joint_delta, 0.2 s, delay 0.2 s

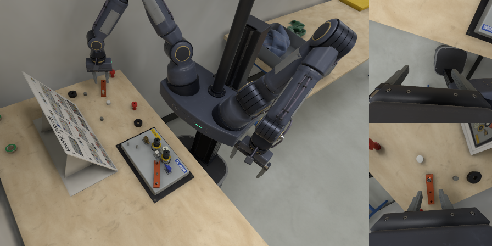R joints 29 21 -16 114 -16 33 -84, 311 -450 924, 0 1 -100, 80 -60 -1, 42. L joints -10 -5 -35 138 -32 42 -2, 240 329 995, 0 0 -100, 0 -100 0, 110. Torso joints 584. Base. Camera 834 376 1791, -55 -33 -77, -65 75 15

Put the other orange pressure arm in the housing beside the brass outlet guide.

R499512497500496488504500 L500500500500500500501500 B500500500
